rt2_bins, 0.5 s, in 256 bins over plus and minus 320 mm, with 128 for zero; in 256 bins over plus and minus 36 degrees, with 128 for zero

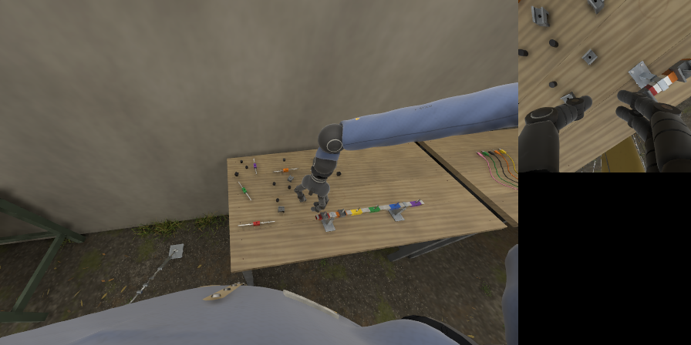R 569 -154 133, 0 -1 -100, -44 -90 1, 41, tips 0 -33 177, 15 31 178, -15 31 178. Base. Camera 134 6 831, 63 10 -77, 16 -99 0

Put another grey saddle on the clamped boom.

0 131 166 111 128 128 220 187 128 128 128 128 128 128 128 128 128 128 128 128
